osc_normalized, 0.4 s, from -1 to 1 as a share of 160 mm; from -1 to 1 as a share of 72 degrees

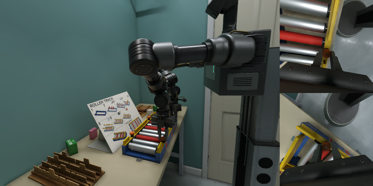R 334 -100 79, 0 0 -100, -64 77 0, 29. L 385 171 80, 0 0 -100, -97 24 0, 25. Base. Camera 327 861 452, 24 -95 -18, -97 -23 -5

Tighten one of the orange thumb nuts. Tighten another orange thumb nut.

[0.000, 0.000, 0.000, 0.000, 0.000, 0.092, 0.34, 0.000, 0.000, 0.000, 0.000, 0.000, 0.000, 1.00, 0.000, 0.000, 0.000]
